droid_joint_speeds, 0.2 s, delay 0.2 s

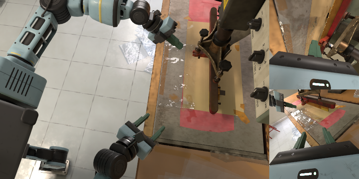R joints 116 1 -72 90 -139 49 35, 595 222 839, 50 77 -40, 84 -54 0, 56. L joints -10 101 47 82 114 -35 76, 657 568 814, 79 -17 -59, 60 0 80, 0. Torso joints 179. Camera 590 -26 1599, -9 43 -90, 99 16 -2

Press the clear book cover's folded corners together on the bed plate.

[0.00, 0.00, 0.00, 0.00, 0.00, 0.00, 0.00, 0.49, 0.17, -0.21, 0.08, 0.11, -0.16, -0.21, 0.03, 0.60, 0.000]
